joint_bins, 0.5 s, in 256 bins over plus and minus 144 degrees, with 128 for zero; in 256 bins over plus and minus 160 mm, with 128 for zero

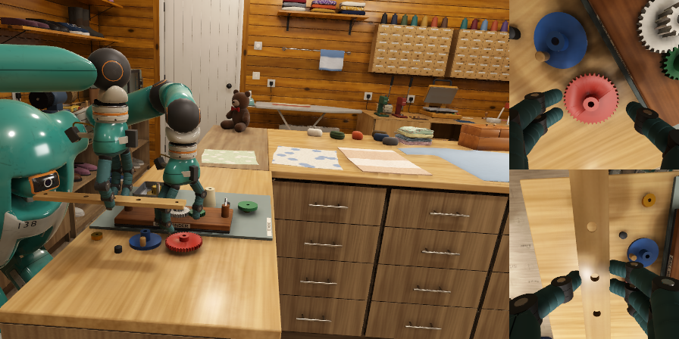R joints 150 62 -100 88 -58 92 122, 528 -148 1034, -1 0 -100, -34 94 0, 25, tips 0 -20 145, 12 21 146, -12 22 146. L joints 139 34 -98 62 -62 86 129, 588 -4 946, 0 0 -100, 27 96 0, 70, tips 0 45 146, 12 -43 147, -12 -43 147. Torso joints 363. Base. Camera 998 -664 1298, -33 90 -28, 93 36 6

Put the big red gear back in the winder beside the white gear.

128 128 128 128 128 128 128 20 128 128 128 128 128 128 128 128 128 127 126 128 124 128 128 126 181 128 129 128 128 127 128 128 127 128 128 128 128 128
